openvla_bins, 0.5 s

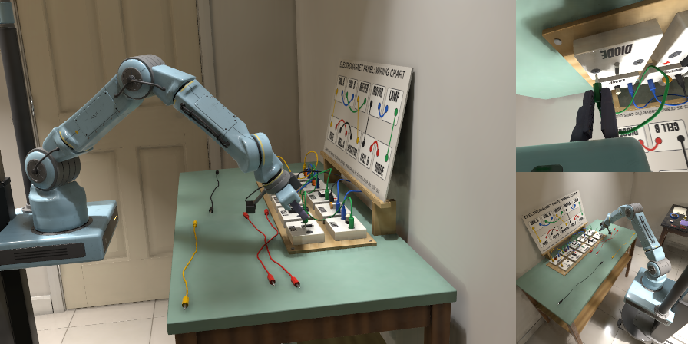R 106 98 1273, 61 74 28, -13 -25 96, 11. Base. Camera 1304, -6 -97 -25

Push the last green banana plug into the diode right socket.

134 130 128 128 128 128 0 128 128 128
